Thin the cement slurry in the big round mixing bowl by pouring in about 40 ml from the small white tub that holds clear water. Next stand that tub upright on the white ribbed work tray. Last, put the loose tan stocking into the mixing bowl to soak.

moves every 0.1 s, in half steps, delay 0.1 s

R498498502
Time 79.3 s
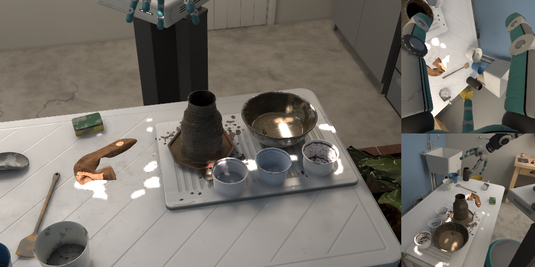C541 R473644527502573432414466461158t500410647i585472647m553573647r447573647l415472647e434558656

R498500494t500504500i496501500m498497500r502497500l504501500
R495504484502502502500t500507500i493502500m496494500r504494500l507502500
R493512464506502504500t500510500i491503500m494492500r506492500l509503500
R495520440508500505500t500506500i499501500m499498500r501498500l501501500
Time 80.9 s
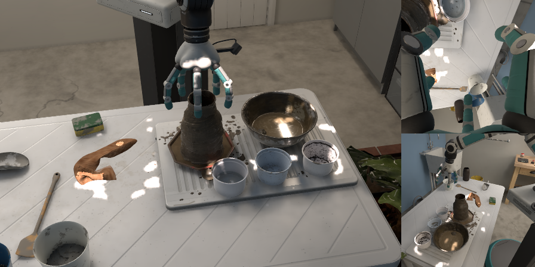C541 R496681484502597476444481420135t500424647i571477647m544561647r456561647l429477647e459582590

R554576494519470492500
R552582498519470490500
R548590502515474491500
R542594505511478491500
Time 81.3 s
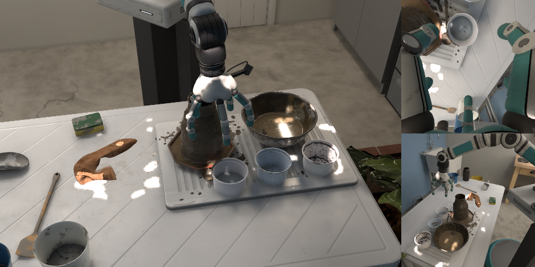C541 R508699483511599493463498407137t500423647i573476647m545562647r455562647l427476647e465599578

R533592508508486493500
R523588506504494498500
R514574505500498500500
R506556506
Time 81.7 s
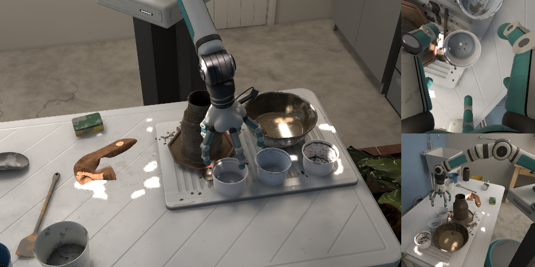C541 R515720484514599500471504404138t500423647i573476647m545562647r455562647l427476647e469614571

R500534504
R500518502
R500508502
hold
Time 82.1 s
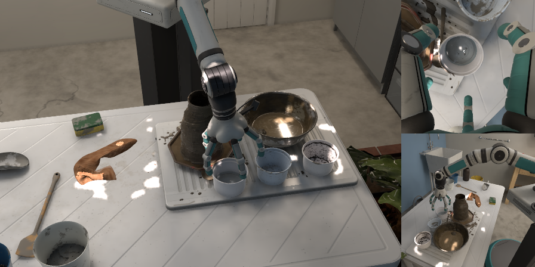C541 R515727484514599499471503404138t500423647i573476647m545562647r455562647l427476647e470620570

hold
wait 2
R498496504
R498494506
hold
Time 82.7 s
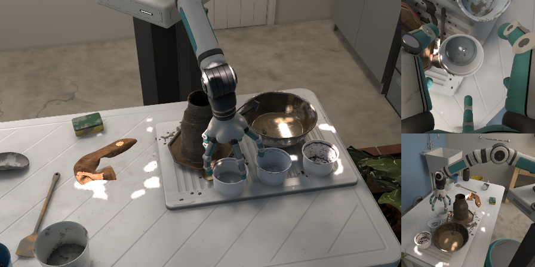C541 R515727484514599499471503404138t500423647i573476647m545562647r455562647l427476647e470620570

hold
hold
R496506506t500505500i497501500m499498500r501498500l503501500
R495516508t500507500i495501500m498496500r502496500l505501500
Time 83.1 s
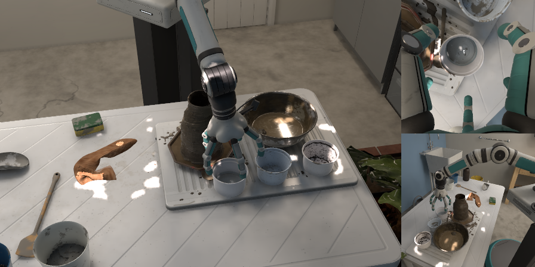C541 R515727484514599499471503404137t500424647i573476647m545562647r455562647l427476647e470620570

R495532510i495501500l505501500
R495546510t500502500i495501500m497497500r503497500l505501500
R497554508i495502500m497497500r503497500l505502500
R498552506i495502500m497497500r503497500l505502500
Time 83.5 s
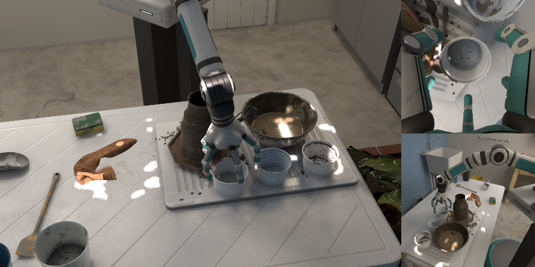C541 R514736486514599499471503404127t500430647i567478647m542558647r458558647l433478647e471622569

R498542504t500501500i495502500m498496500r502496500l505502500
R498530502t500503500i495502500m498496500r502496500l505502500
R498520504t500503500i495502500m497496500r503496500l505502500
R500510504t500504500i495502500m497496500r503496500l505502500
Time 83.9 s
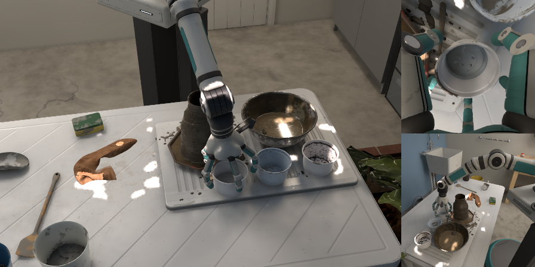C541 R514745486514599499471503404119t500432647i561480647m540554647r460554647l439480647e471629567

Rt500503500i495501500m497496500r503496500l505501500
R498498502t500504500i495501500m497496500r503496500l505501500
Rt500504500i495501500m497496500r503496500l505501500
Rt500504500i495502500m497496500r503496500l505502500
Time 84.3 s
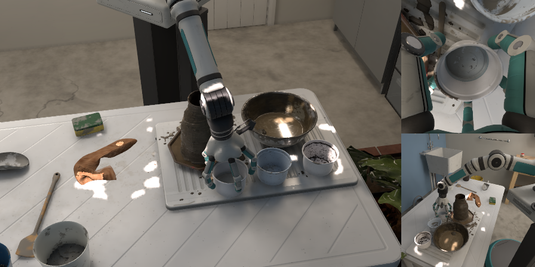C541 R514746486514599499471503404108t500436647i555482647m536549647r464549647l445482647e471630567

Rt500504500i495502500m497496500r503496500l505502500
Rt500504500i495502500m497496500r503496500l505502500
Rt500505500i499500500m497496500r503496500l501500500
Rt500505500i501500500m500500499r500501500l499500500
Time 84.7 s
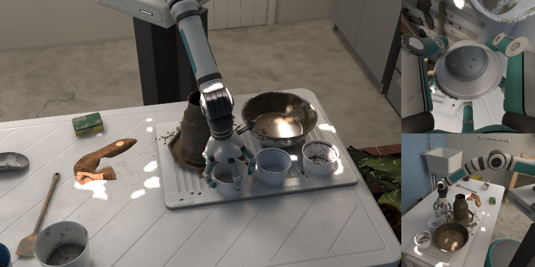C541 R514746486514599499471503404099t500441647i552483647m533546647r467546647l448483647e471630567

Rt500505500m500501500r500501500
Rt500505500m500501500
R500488504t500505500
R500478502t500501500
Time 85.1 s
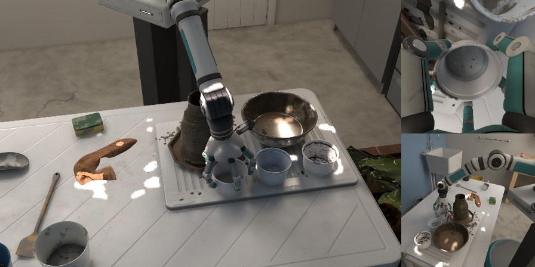C541 R514746486514599499471503404095t500447647i553483647m533546647r467547647l447483647e471630567

R500460502t500503499i495502499m497495499r503495499l505501499
R498444504t500506499i490503499m493490499r507490499l510503499
R498432502t500509498i487504498m491488498r509487498l514504498
R498434502r508489498
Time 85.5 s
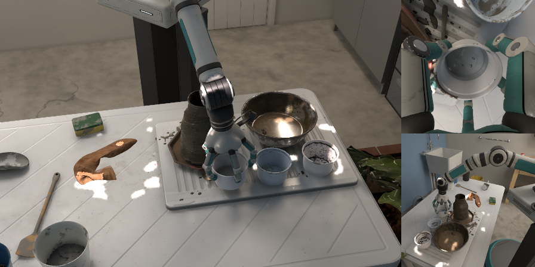C541 R514737486514599499471503404092t500448647i551483646m532545646r468545647l449483646e471624568

R500448502m493490498l512505498
R500466504
R500484504
hold
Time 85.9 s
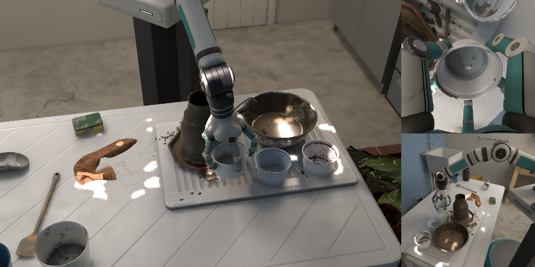C541 R514727486514599499471503404091t500449646i551483646m532544646r468545646l449483646e470617570

hold
R500488502
R500478504
R503464510500498500500
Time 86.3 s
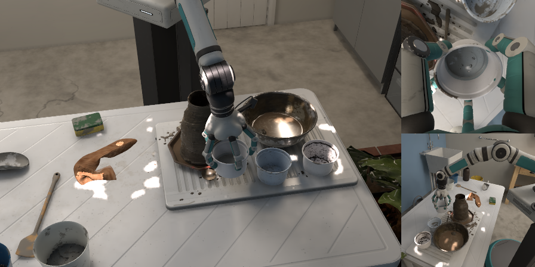C541 R514726486514599499471503404091t500449646i551483646m532544646r468545646l449483646e470617571

R509452517500496500500
R522442530500490500500
R534442548498484500500
R545456563494480504500
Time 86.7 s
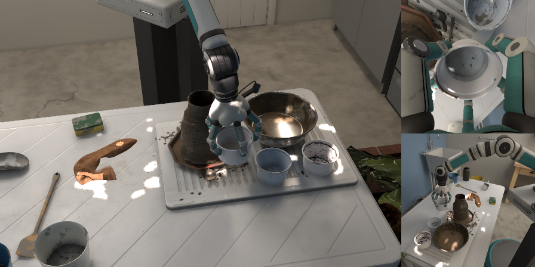C541 R518716491514599500477503403091t500449646i551483646m532544646r468545646l449483646e470609574

R551470568491476511500
R551484568487476515500
R547494565481478515500
R543500561477480516500
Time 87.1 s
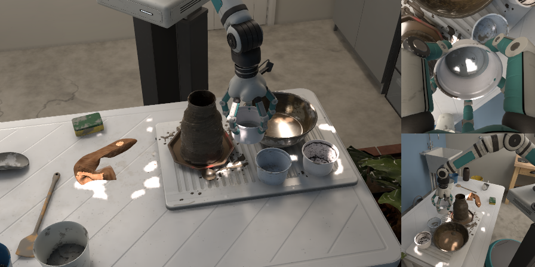C541 R528711505506600493494493400091t500449646i551483646m532544646r468545646l449483646e476599583

R540504557475482518500
R538508555475486518500
R536512551473490518500
R534514550471492518500
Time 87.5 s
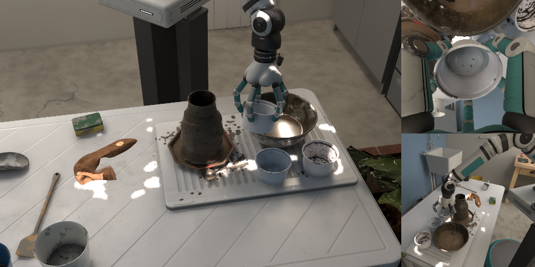C541 R537713516495597475509475404091t500449646i551483646m532544646r468545646l449483646e484593594

R532518548471494516500
R529522544471496516500
R525524538471498516500
R516516525473500516500
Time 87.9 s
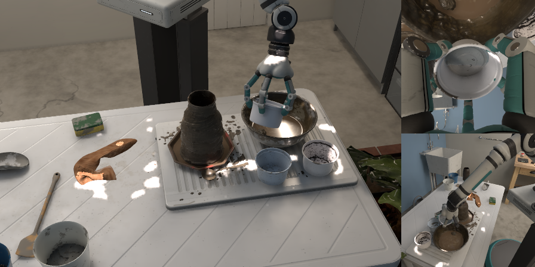C541 R544717525484587454517456412091t500449646i551483646m532544646r468545646l449483646e493594602

R505504512475500514500
R500498506479500512500
R500496506481500510500
R500498506485500507500i489505498r506489498
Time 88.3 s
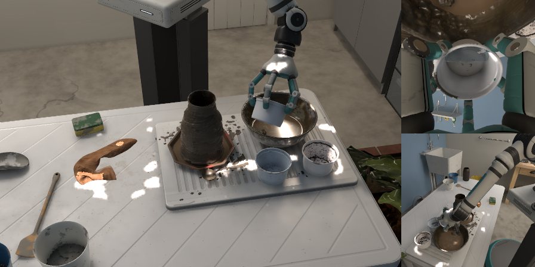C541 R546718527476576439522444421091t500449646i551483646m532544646r468544646l449483646e500598606

R500500506486500507500
R500498504488500507500
R500500504490500505500
R500500504490500505500
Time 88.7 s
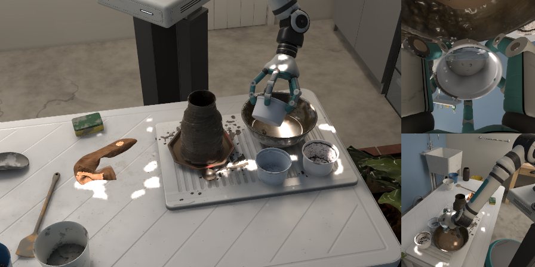C541 R546718528472568432526437426091t500449646i551484646m532544646r468544646l449483646e503601608

R500500504488500505500
R498498504488500505500
R500500504490500507500
R500500504490500507500
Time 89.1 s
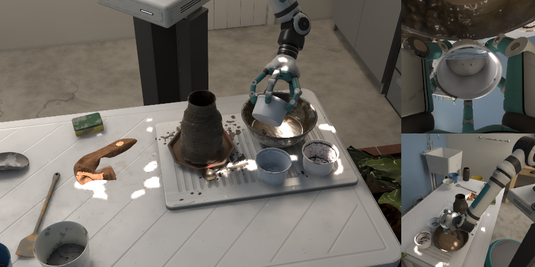C541 R547718529469561427528433432091t500449646i551484646m532544646r468544646l449483646e505604609

R500500504490500505500
R498500504490500505500
R498500504490500505500
R500500506490500505500t500510498i486504498m492488498r509489498l514505498
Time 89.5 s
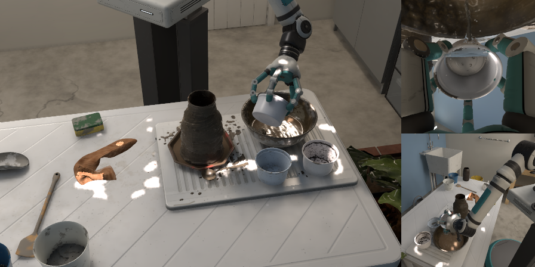C541 R547718529467554423531429437091t500449646i551484646m532544646r468544646l449483646e508607610

R500500506490500505500
R500502504490500505500
R500500502492500505500
R498500502494500504500
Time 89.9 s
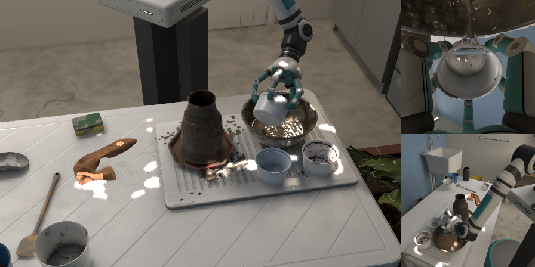C541 R548719530465547419534426442091t500449646i550483646m532544646r468545646l450483646e510610611

hold
hold
hold
hold
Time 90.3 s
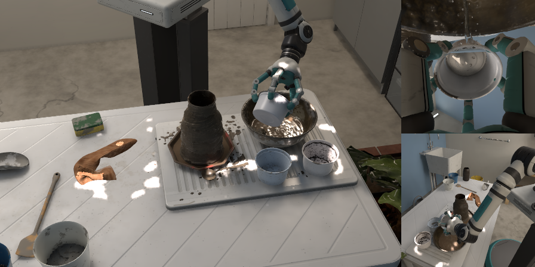C541 R548719530464546419535426443091t500449646i550483646m532544646r468545646l450483646e511612611

hold
hold
hold
hold
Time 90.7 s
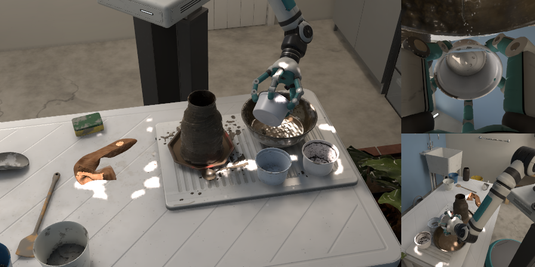C541 R548719530464546419535426443091t500449646i550483646m532544646r468545646l450483646e511612611

R496500498
hold
hold
hold
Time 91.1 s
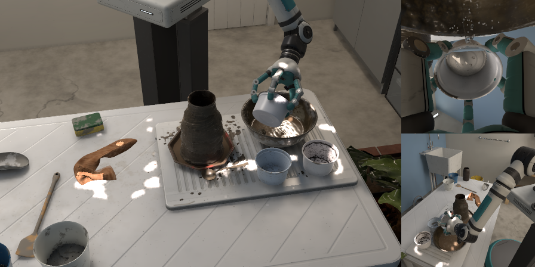C541 R547719530464546419535426443091t500449646i550483646m532544646r468545646l450483646e511612611

hold
hold
hold
hold
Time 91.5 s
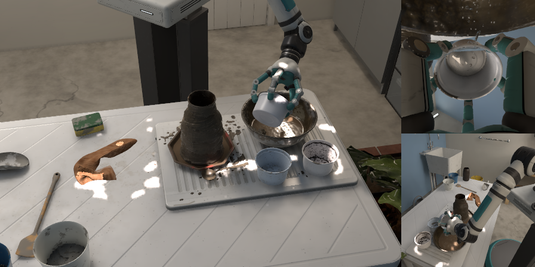C541 R547719530464546419535426443091t500449646i550483646m532544646r468545646l450483646e511612611

hold
hold
hold
hold
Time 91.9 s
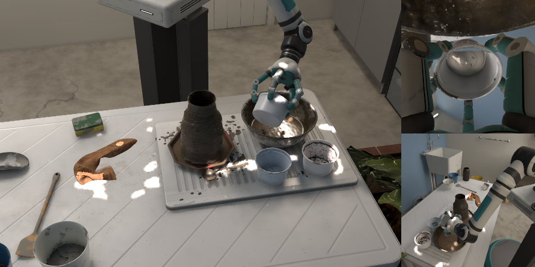C541 R547719530464546419535426443091t500449646i550483646m532544646r468545646l450483646e511612611

hold
hold
hold
hold
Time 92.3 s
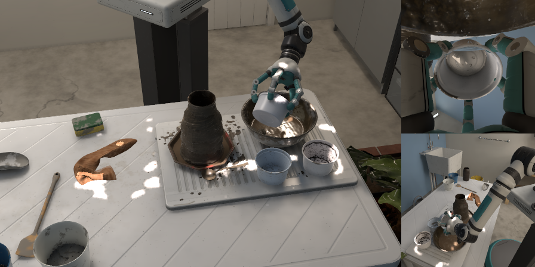C541 R547719530464546419535426443091t500449646i550483646m532544646r468545646l450483646e511612611

hold
hold
hold
hold
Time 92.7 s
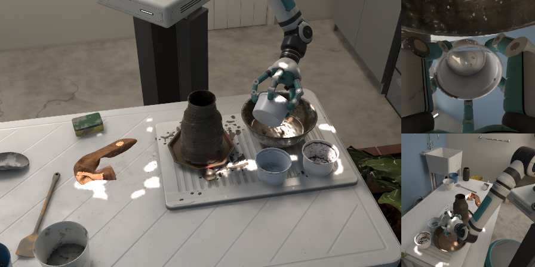C541 R547719530464546419535426443091t500449646i550483646m532544646r468545646l450483646e511612611

hold
hold
hold
hold
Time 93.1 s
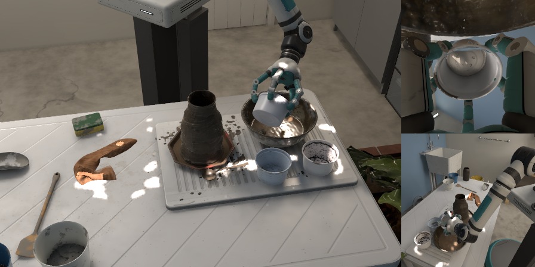C541 R547719530464546419535426443091t500449646i550483646m532544646r468545646l450483646e511612611

hold
hold
hold
hold
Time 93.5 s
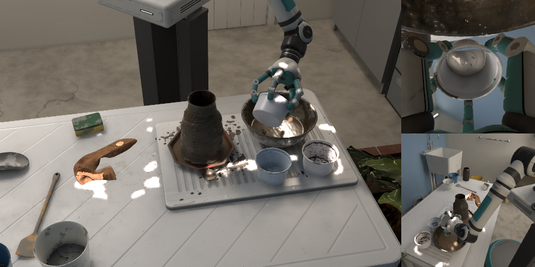C541 R547719530464546419535426443091t500449646i550483646m532544646r468545646l450483646e511612611

hold
hold
hold
hold
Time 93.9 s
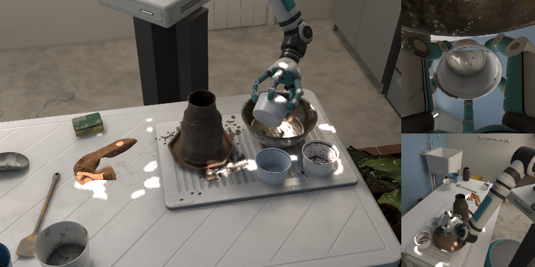C541 R547719530464546419535426443091t500449646i550483646m532544646r468545646l450483646e511612611

hold
R498496498504500498500
R496494496510500493500
R493494492519500489500
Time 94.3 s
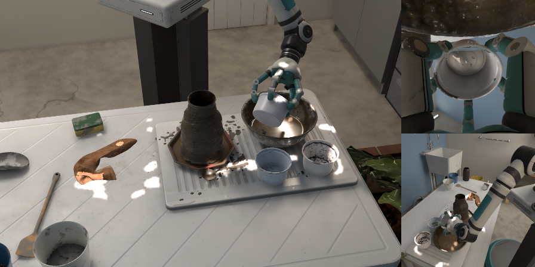C541 R547719530465548419534426441091t500449646i550483646m532544646r468545646l450484646e510611611

R491494491525500486500
R491492489529500484500
R491492489533500483500
R491492491533500481500
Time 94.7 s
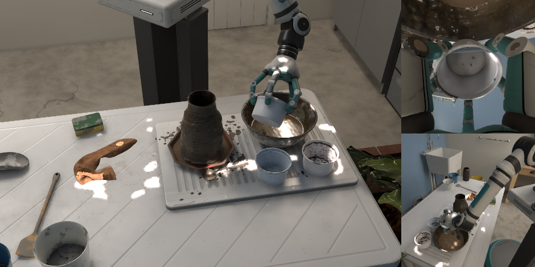C541 R546718528471566431527436428091t500449646i550483646m532544646r468545646l450484646e505604608

R491494491531502482500
R489492485533502481500
R488488477533500481500
R483480463531500482500
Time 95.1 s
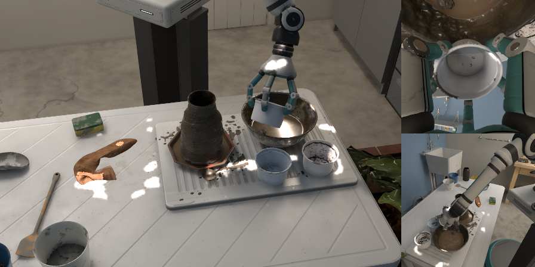C541 R545718525481584449518452414091t500449646i550483646m532544646r468545646l450484646e497597604

R478480450531502482500
R477482442531506482500
R475488440531508482500
R471492440529510480500
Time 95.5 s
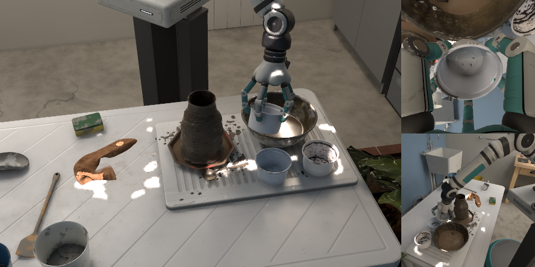C541 R541715515492595471510471405091t500449646i550483646m532544646r468545646l450484646e489595596

R465496440527514480500
R461500441525518482500
R455508441525520482500
R447518442521524482500
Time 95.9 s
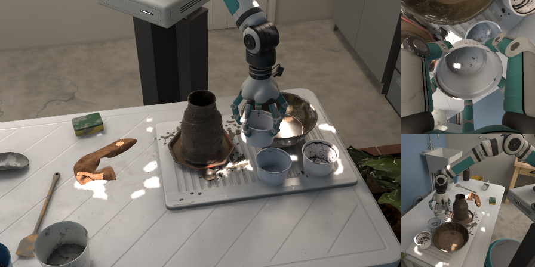C541 R533715502504599491495491401091t500449646i550483646m532544646r468545646l450484646e481602584

R441528442517526485500
R438546451509524489500
R441562460504522494500
R454572473500516498500
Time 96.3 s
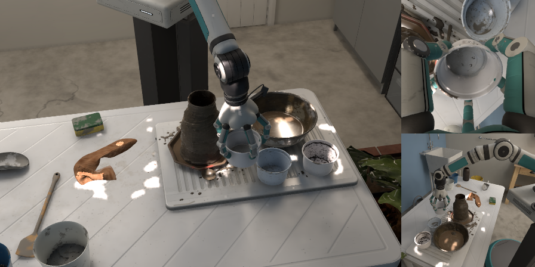C541 R521723490514599500477503403091t500449646i550483646m532544646r468545646l450484646e474613574

R467576483
R479568492498502500500
R488556497
R492542501
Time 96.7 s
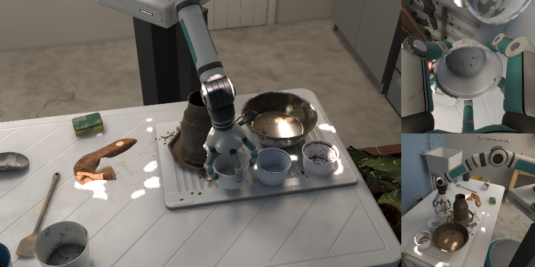C541 R514739486514599499471503404091t500449646i550483646m532544646r468545646l450484646e471624569

R496530502
R498518504
R500508504
hold
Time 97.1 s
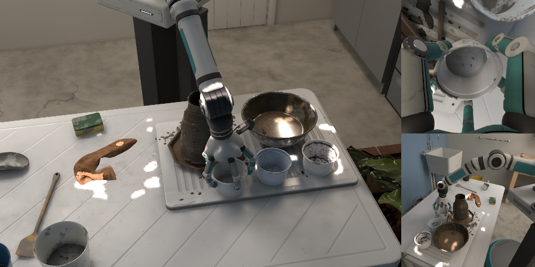C541 R514745486514599499471503404091t500449646i551483646m532544646r468544646l450483646e471629567

hold
hold
hold
hold
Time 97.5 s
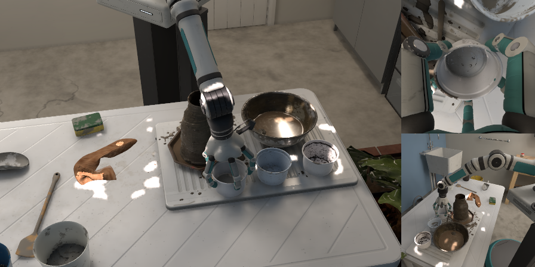C541 R514746486514599499471503404091t500449646i551483646m532544646r468544646l450483646e471630567

hold
hold
hold
hold
